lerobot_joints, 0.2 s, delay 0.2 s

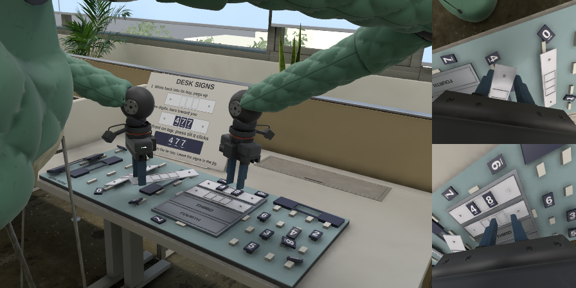R joints 78 70 -115 117 72 -57 -84, 563 -405 82, -2 8 -100, -70 -71 -4, 30. L joints 75 13 -111 104 69 -71 38, 564 -142 76, 0 0 -100, 87 50 0, 44. Torso joints 817. Camera -483 -436 560, 94 8 -34, 9 -100 3
{"right_j1.pos": 78.2, "right_j2.pos": 70.3, "right_j3.pos": -115.3, "right_j4.pos": 116.6, "right_j5.pos": 71.9, "right_j6.pos": -56.9, "right_j7.pos": -84.4, "right_grip.pos": 27, "left_j1.pos": 75.2, "left_j2.pos": 12.7, "left_j3.pos": -111.3, "left_j4.pos": 104.1, "left_j5.pos": 68.6, "left_j6.pos": -70.7, "left_j7.pos": 37.8, "left_grip.pos": 40, "t1.pos": 816.9}

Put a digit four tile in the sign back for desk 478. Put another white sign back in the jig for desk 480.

{"right_j1.pos": 75.0, "right_j2.pos": 84.9, "right_j3.pos": -116.2, "right_j4.pos": 121.0, "right_j5.pos": 75.8, "right_j6.pos": -47.2, "right_j7.pos": -75.5, "right_grip.pos": 27, "left_j1.pos": 77.5, "left_j2.pos": 1.9, "left_j3.pos": -114.3, "left_j4.pos": 96.4, "left_j5.pos": 73.2, "left_j6.pos": -67.4, "left_j7.pos": -4.1, "left_grip.pos": 34, "t1.pos": 817.6}
